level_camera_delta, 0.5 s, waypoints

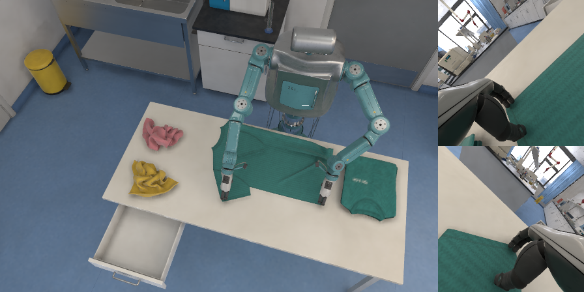R -10 1836 825, 0 100 0, -30 0 -96, 60, tips 15 10 124, 21 84 125, 4 84 126. L 496 1837 791, 0 100 0, 30 0 95, 50, tips 15 -15 124, 21 -79 125, 4 -79 125. Base. Camera 2678, -3 85 52, 100 3 0

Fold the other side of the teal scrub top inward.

R501507501500500500501t500499500i500500500m500499500 L499506501500500500501t500500500i500500500m500500500 B500500500
